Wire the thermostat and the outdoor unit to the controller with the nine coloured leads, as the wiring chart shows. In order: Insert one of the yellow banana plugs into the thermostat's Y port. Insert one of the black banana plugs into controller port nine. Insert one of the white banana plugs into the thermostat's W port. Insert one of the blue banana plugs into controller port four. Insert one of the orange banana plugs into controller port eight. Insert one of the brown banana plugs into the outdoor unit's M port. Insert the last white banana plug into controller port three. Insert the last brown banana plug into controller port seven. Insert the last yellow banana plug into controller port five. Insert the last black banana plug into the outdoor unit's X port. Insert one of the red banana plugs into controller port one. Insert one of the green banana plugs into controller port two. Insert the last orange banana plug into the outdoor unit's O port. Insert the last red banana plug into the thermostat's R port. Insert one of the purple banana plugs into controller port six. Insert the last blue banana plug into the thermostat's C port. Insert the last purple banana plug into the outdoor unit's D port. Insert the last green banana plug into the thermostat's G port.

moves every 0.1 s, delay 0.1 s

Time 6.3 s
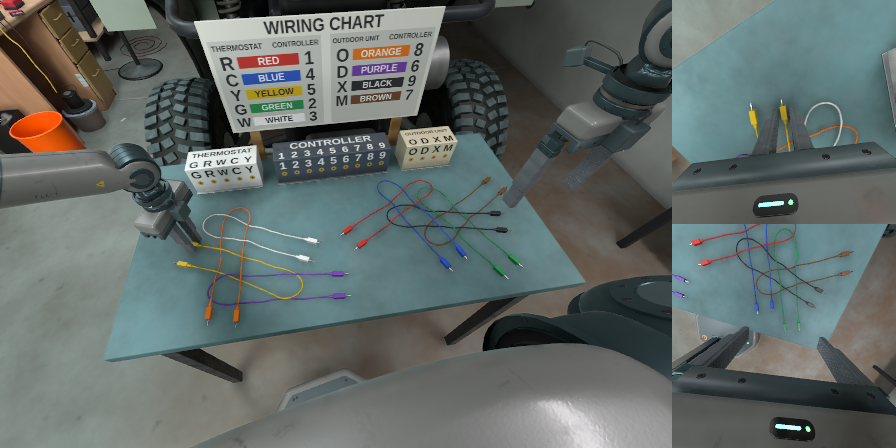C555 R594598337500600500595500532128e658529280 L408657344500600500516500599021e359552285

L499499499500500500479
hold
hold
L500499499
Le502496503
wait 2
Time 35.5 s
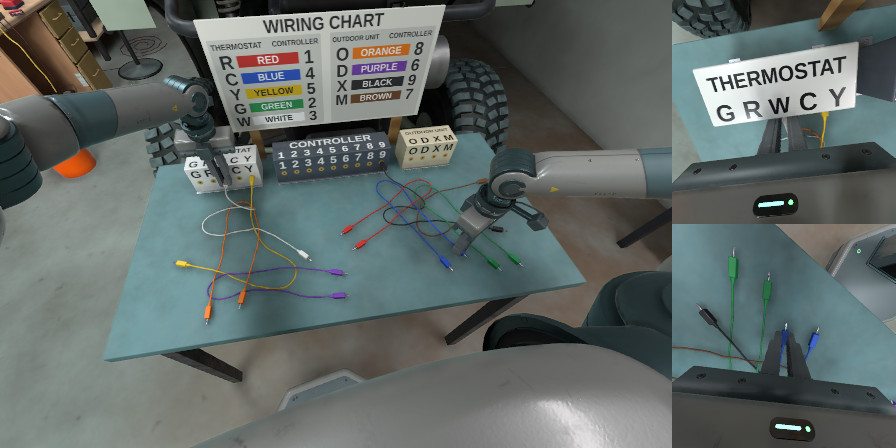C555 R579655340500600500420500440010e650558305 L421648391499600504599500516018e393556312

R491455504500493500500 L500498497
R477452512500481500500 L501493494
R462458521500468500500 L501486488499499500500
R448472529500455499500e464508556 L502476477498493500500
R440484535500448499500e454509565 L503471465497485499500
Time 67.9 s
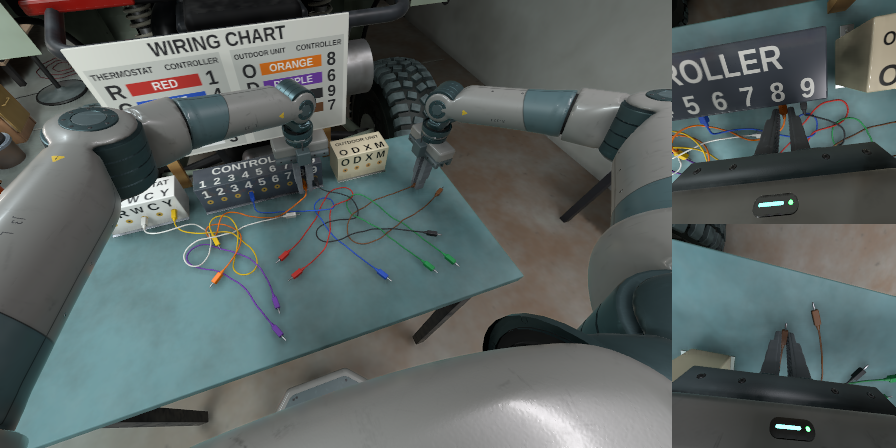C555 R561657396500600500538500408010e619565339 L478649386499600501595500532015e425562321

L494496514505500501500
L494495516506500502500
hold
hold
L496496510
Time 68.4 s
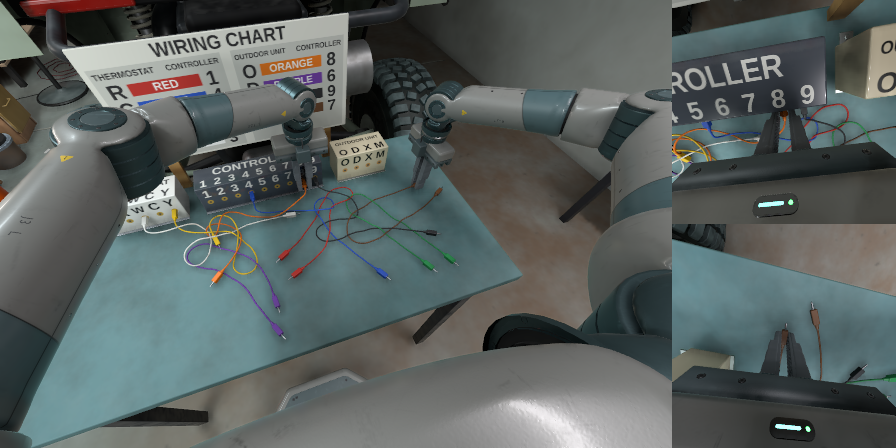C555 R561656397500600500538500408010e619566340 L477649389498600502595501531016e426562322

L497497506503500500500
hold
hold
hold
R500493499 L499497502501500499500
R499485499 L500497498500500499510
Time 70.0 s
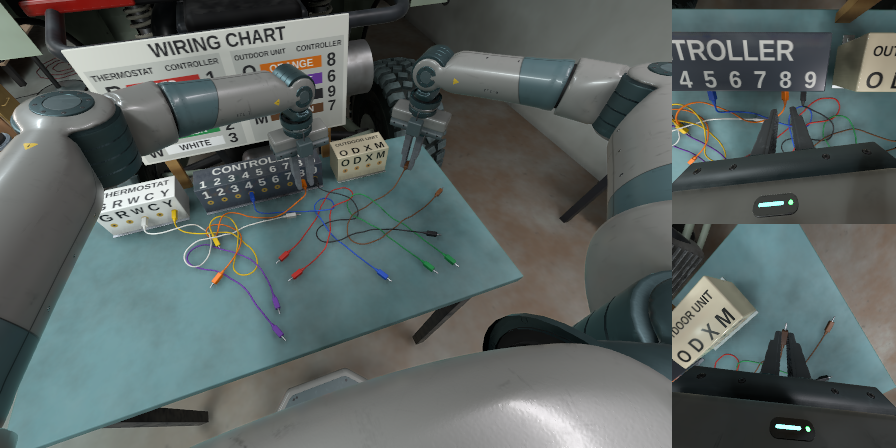C555 R547639399500600501594500467010e612558345 L479640381500600500582500557022e419556321

R467511508502445500500 L493498491500432500500e494495499
R473520509502457500500 L493500491500430500500
R482525509501472500500 L493500491500429500500
R490523507 L493500491500429500500
R494517504 L493500491500429499500
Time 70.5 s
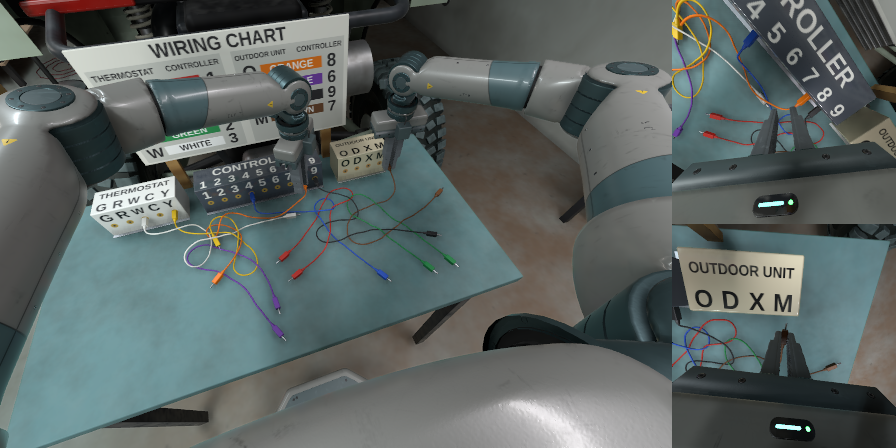C555 R537645402499600503596500528010e603562349 L476640378499600500508500600022e416554320

R497511502 L493499491500429500503
L493500491500429500500
L493500491500429500500
L492500492500429500500
L492500492500429500500
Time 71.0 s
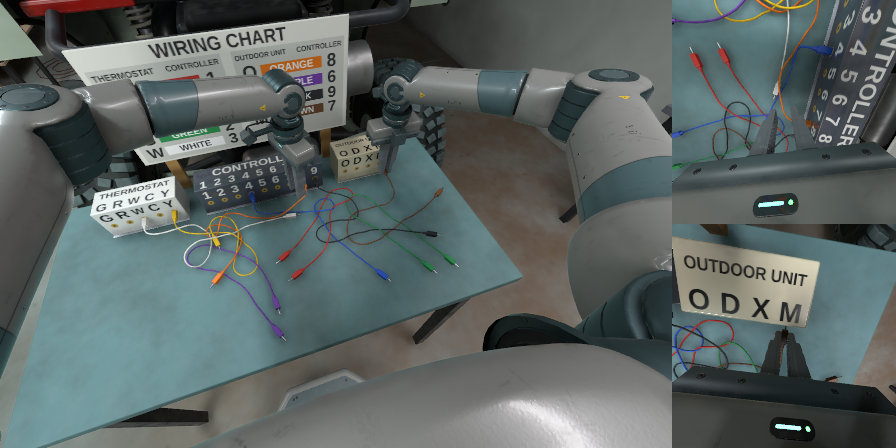C555 R536649403499600503595500531010e602564350 L474640375500600500425500566025e412554319

L493500492500429500500
L493500491500428500500
L493500491500428500500
L493500491500428500500e493497498
L493500492500429500500
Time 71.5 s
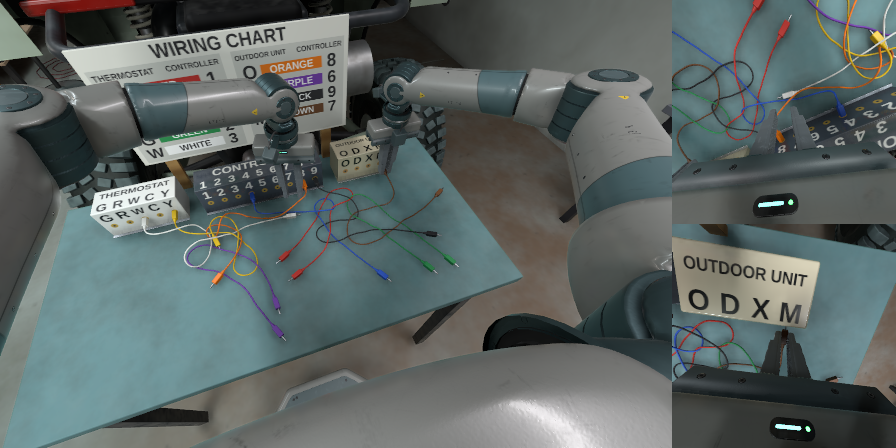C555 R536649403499600503595500531010e602564350 L471641372500600500402500479025e408553318

L493499492500429500500
L492499492500429501500
L492499491500430501500
L493500492500435501500
L494500493500442500500
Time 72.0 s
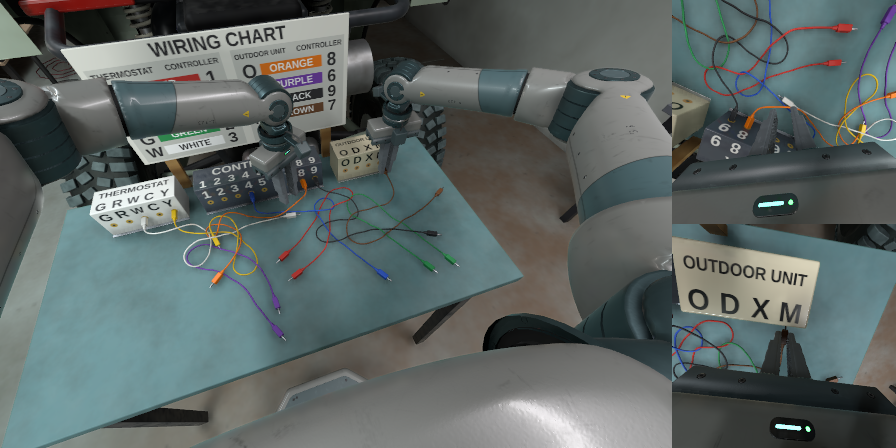C555 R536648403499600503595500531010e602563350 L469640370500600500458500409025e405551317

L496500494500454500500
R500499499500499500500 L497500495500466500500
L498499496500478500500
L498499497500487500500
hold
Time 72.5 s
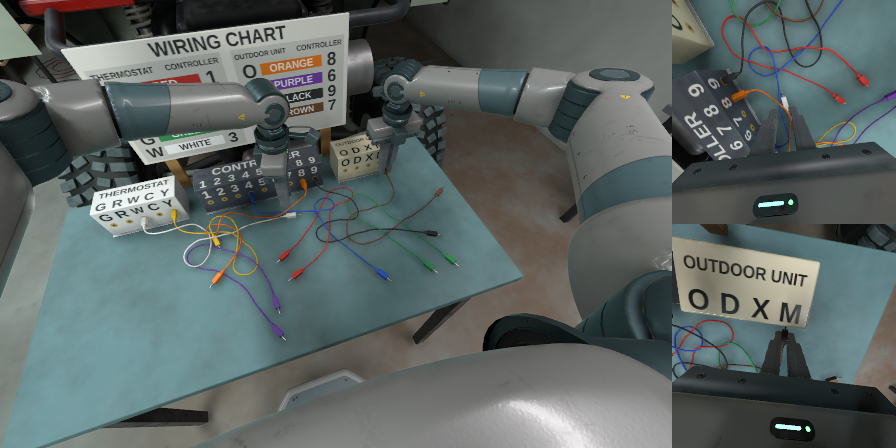C555 R536649404499600503595500532010e602563350 L468641368500600500509500400025e404550316

hold
hold
hold
R499498501
R498498503
R496498506
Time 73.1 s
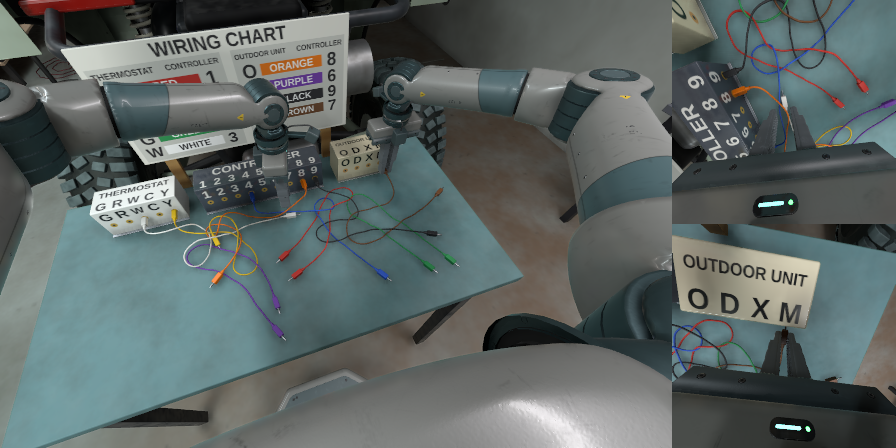C555 R536649404499600503595500532010e602563350 L467640368500600500513500401025e403550316

R495498509
R494498514502500500500
R493497518503501501500
R492495520505500502500
R492494520506500502500
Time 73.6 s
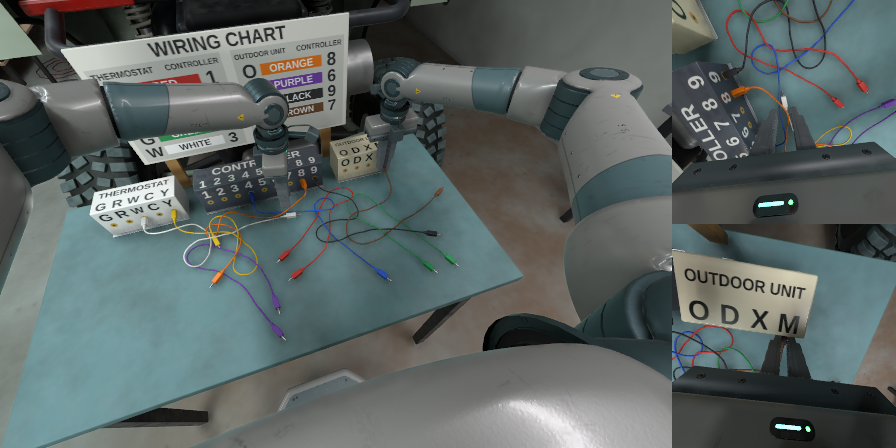C555 R534649408499600503595500532010e598564351 L467640368500600500513500401025e403550316

R493494518507500502500
hold
R496495513505500501500e498497501
R498496506503500501500e500494501
R499497502502500501500e503496499
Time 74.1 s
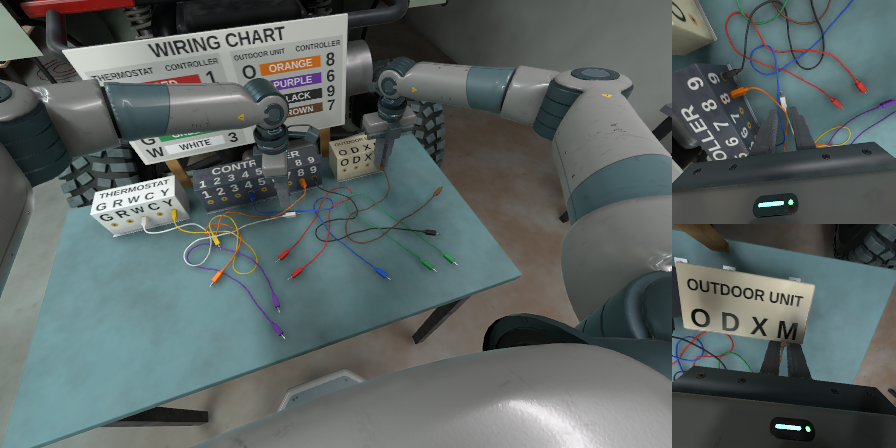C555 R534649410499600503595500532011e596564353 L467640369500600500513500401025e403551317

R500498500502500501500
R499498500
R499498500
hold
R498498500501500500500
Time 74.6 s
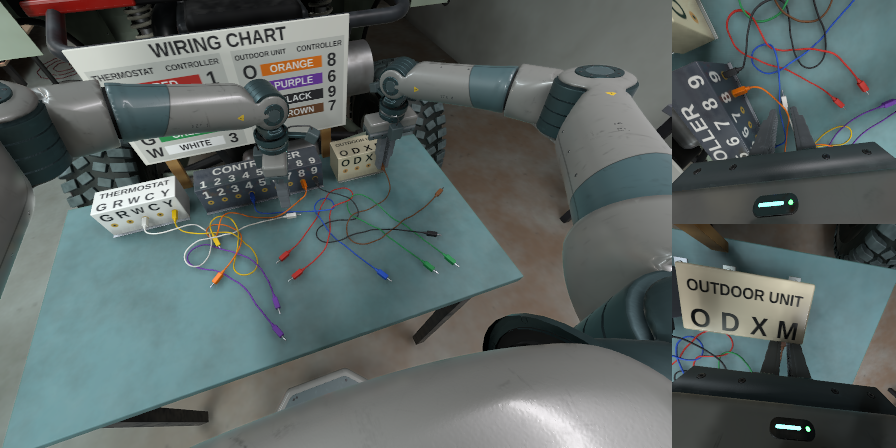C555 R534649409499600504595500532011e598563352 L467641368500600500513500401025e403551316

hold
hold
R499498499500500500500 L502502494500499500496
R499498498499500500511 L504506488500497500500
L507515480500495500500
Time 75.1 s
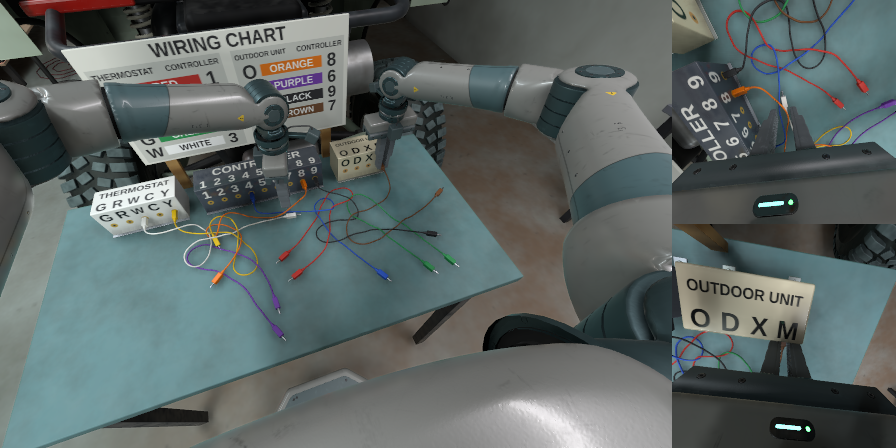C555 R534649409499600503595500532021e598563352 L468641367500600500514500401021e403551316

R501497498 L509524475500494500500
R501494496 L507532480
R503488493 L504534489
R504477485499500499500 L499526502
R506468478498500499503 L496516510
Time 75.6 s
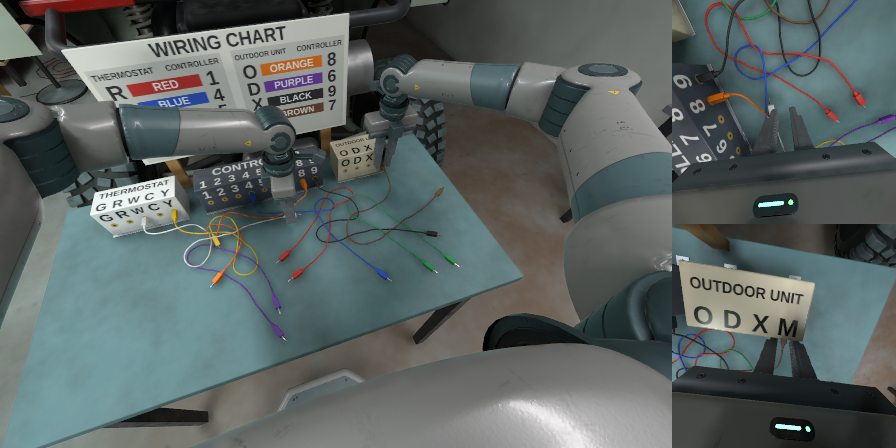C555 R535646407499600503595500532021e599562351 L470652362500600499519500402021e404557316

R508467468 L494506515
R510472462498500499503 L494502514
R510482464 L495501510
R508490470 L497502505
R505495480 L498505502
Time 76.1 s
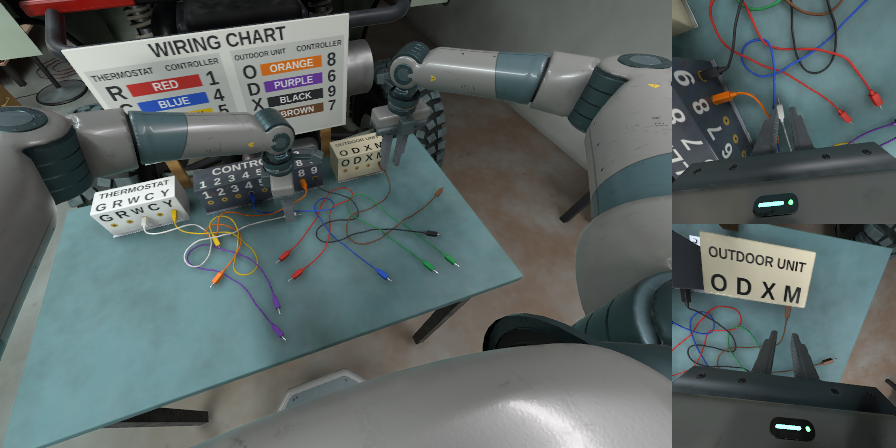C555 R538637396500600501595500532025e608558347 L468654367500600499519499402021e405559317

R502498487499500500500 L499508500
hold
R500499496 L500504499
hold
hold
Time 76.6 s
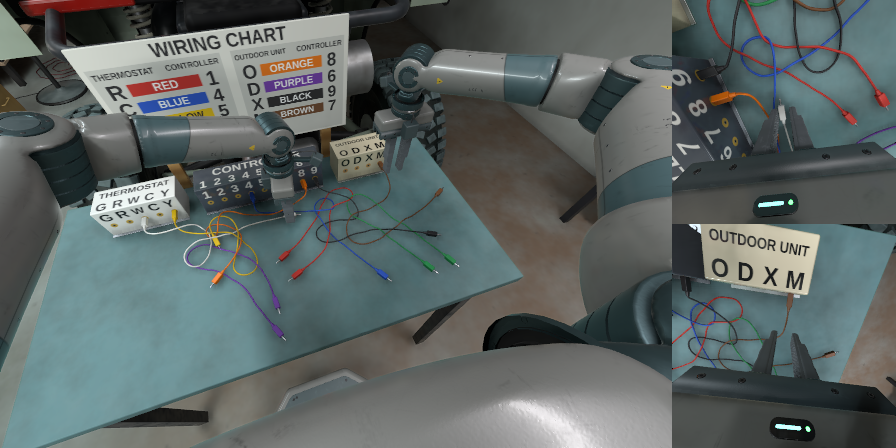C555 R539637393500600500595500532025e610557346 L468657367500600499519500402021e406561316

L499499499501500500479
L499499499
hold
hold
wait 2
R505499498500505500500 L502497492
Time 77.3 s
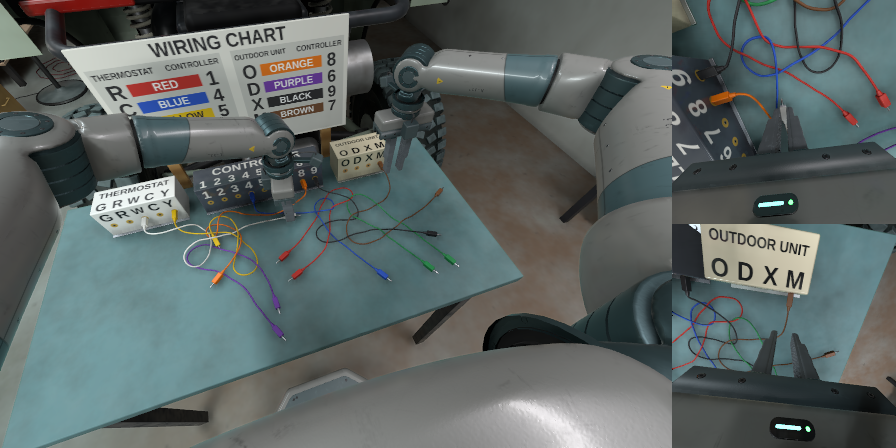C555 R539637393500600500595500532025e610557346 L468657367500600500519500402011e405561316

R513500497500511500500 L504493486
R528502495500523500500 L506480481e496485500
R542503494500535500500 L506466481500501500500
R556505492500547500500 L503455485499508499500
R566506491500555500500 L498452491499518499500
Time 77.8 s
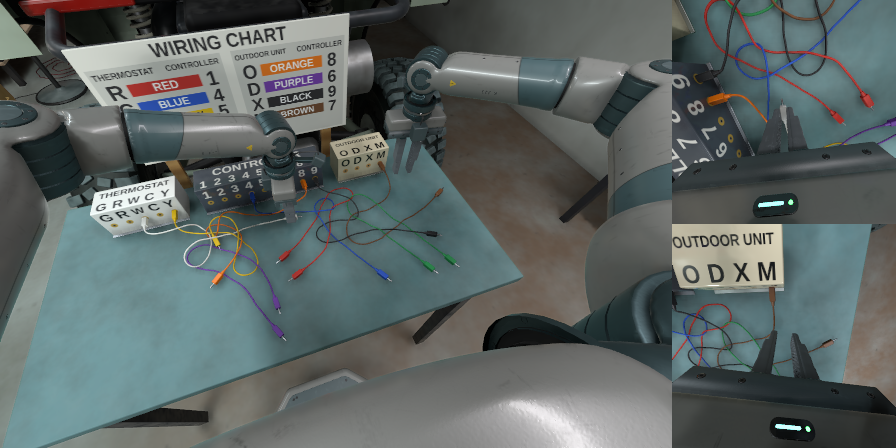C555 R550638392500600500600500501025e617558341 L470649362500600501517501401011e403555316

R567507490500557500500 L491462496499535499500
R562506491500553500500e536498469 L486474500500551499500
R550505493500543500500e527498475 L483487501500563499500
R537503495500532500500e519497482 L481494502500569499500
R524501496500521500500 L481497502500571499500
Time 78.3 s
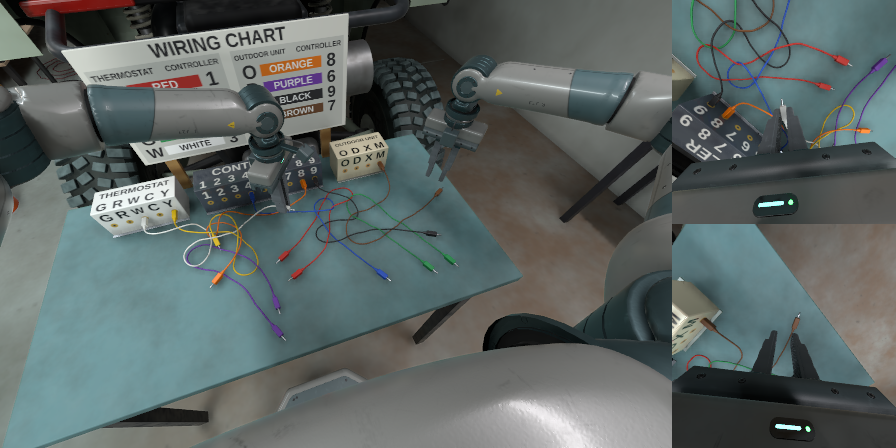C555 R571641389500600500581500441025e631558330 L466639362501600500457500410011e398549314

R514500497500512499500 L480499502499572500500
R507499498500506499500 L480499502499573500500
L480499502499574500500
R501499499500501500500 L480499502499574500500
L480499502499574499500e492500496
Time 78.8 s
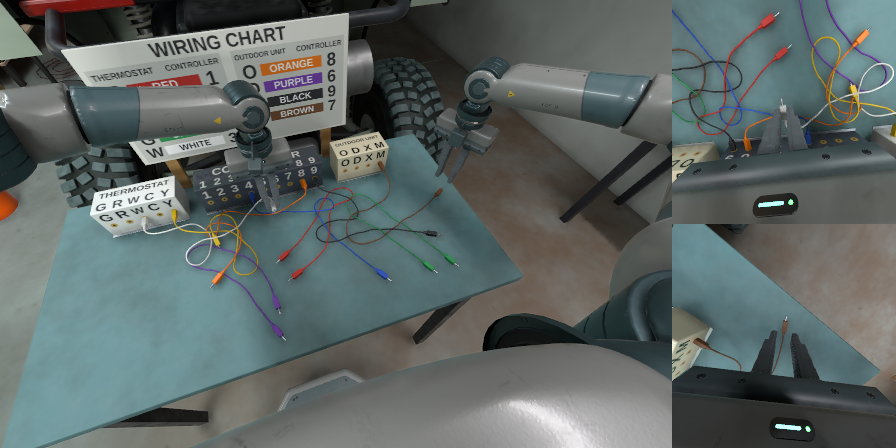C555 R575641389500600500574500432025e633557328 L458639363500600498401499483011e394550312

L480499502499573500500
L479499502499573500500
L480499502499573500500
L479499502499574500500
L479499502500574500500
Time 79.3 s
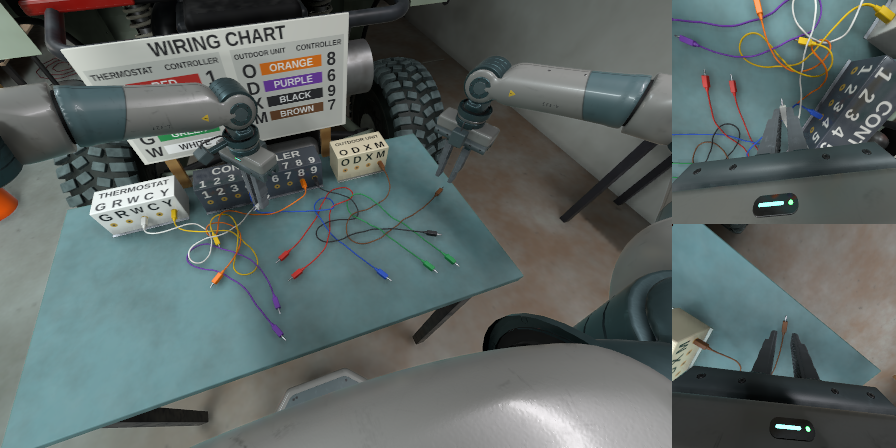C555 R575640389500600500574500432025e633557328 L451639364498600497429500571011e391550311

L479499502500574501500
L480499503500573501500e491498495
L480499503500573501500e491497495
L480499503500573501500
L481499503500574501500
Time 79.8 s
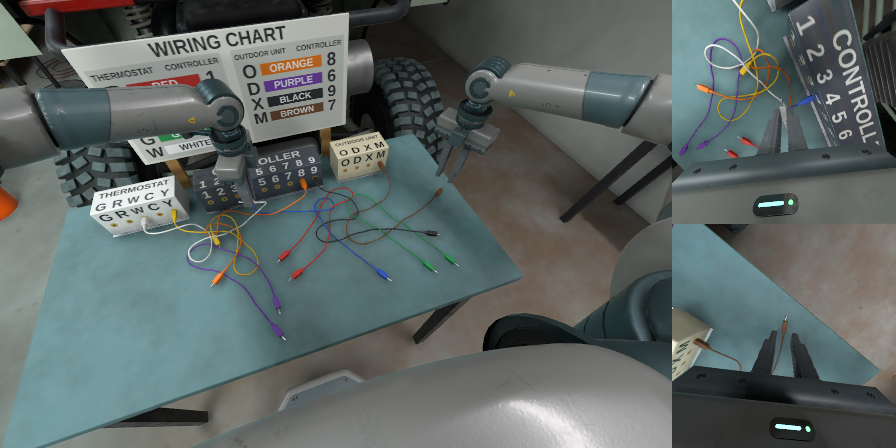C555 R575641389500600500574500432025e633557328 L443639365496600501517500599011e386549308

L481499503501573501500
L481500504501572501500
L483508505501564501500
L485516507500554501500
L488522508500536501500
